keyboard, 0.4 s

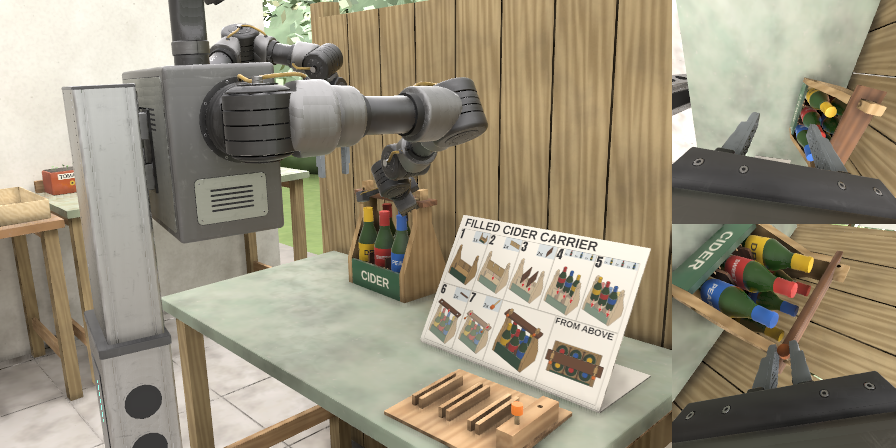R 162 322 1548, 24 45 86, -38 -77 51, 16. L -17 252 1644, 0 100 0, 80 0 59, 66. Camera 592, -1 23 97, 100 5 0

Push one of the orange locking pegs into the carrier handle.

R> d8 w6 x16
